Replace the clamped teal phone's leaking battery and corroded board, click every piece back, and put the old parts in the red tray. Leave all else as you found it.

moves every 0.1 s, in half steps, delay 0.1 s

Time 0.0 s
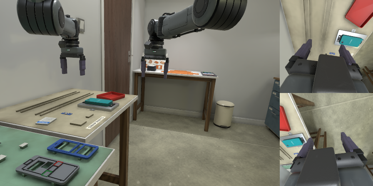C514 R517529444500600500596500472094e543472357 L417531460500600500596500472094e432479371

hold
B502498502
B507492509
B515485518
B522478526
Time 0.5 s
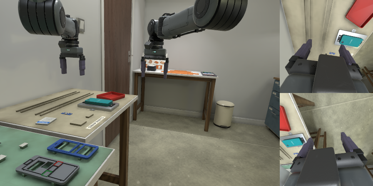C514 R517529446500600500597500474094e546472361 L417531459500600500597500474094e435479371

B529471534
B534465541
B539461547
B543458551
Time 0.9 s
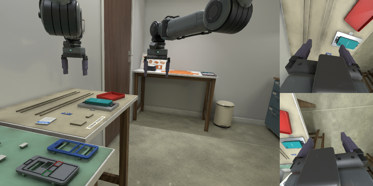C514 R521529459500600500599500486094e560472377 L420531460500600500599500486094e449479374

B546456553
B547454555
B547454556
B546456554
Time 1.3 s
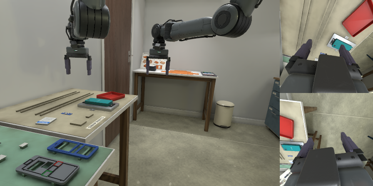C514 R524529477500600500600500503094e576472404 L424531461500600500600500503094e467479381

B544458551
B540461547
B535465542
B529470536
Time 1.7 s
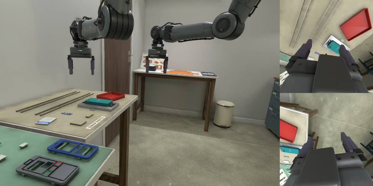C514 R524529494500600500598500518094e586472428 L427531463500600500598500518094e481479390

B523477529
B516484520
B509490511
hold
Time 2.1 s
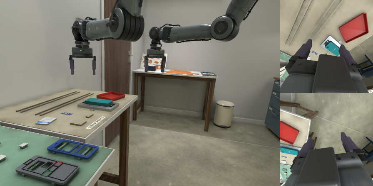C514 R523529501500600500597500524094e589472439 L428531464500600500597500524094e487479395

hold
hold
hold
hold
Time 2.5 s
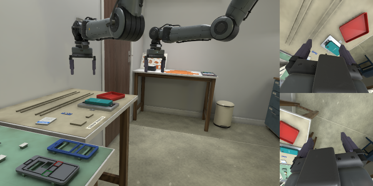C514 R523529500500600500597500524094e589472439 L428531463500600500597500524094e487479394

hold
hold
R514500504 L508510493500488500476
R530500507 L520520483500476500500
R552502510 L535536472500460500500
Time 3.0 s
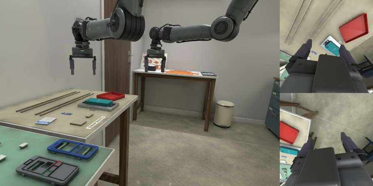C514 R524529501500600500597500524094e591473439 L429532463500600500595500530094e488479393

R568500514 L541546465500448500500
R575500516 L544548462500442500500
R573500518 L546548462500440500500
R571500519 L544548462500442500500
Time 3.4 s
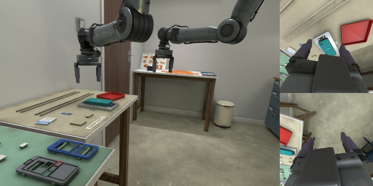C514 R539529504500600500597500524094e598476435 L439542455500600500576500565094e496480385

R571500519 L544548462500442500500
R568502515 L543546465500446500500
R559500512 L538542469500452500500
R543500509 L526530477500466500500
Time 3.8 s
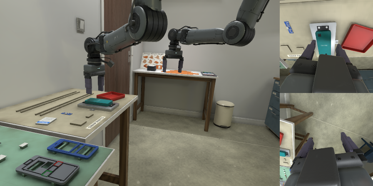C514 R554529508500600500597500524094e603477432 L448553447500600500542500591070e507479382

R525500506 L515516487498480501500
R509500503 L504506494498490501500
hold
L500500500
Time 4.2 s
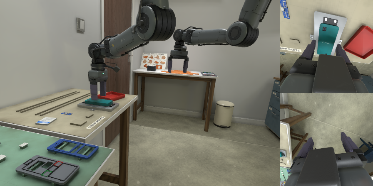C514 R559529510500600500597500524094e604478431 L451556444500600500528500596070e509479381

hold
hold
L500508500
L501516502
L503520501
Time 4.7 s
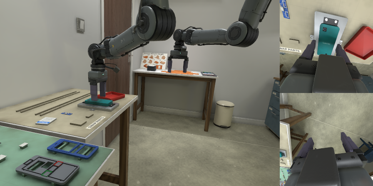C514 R559529509500600500597500524094e604478431 L451558444500600500528500596070e509479382

L501518502
L500514500
L500510500
hold
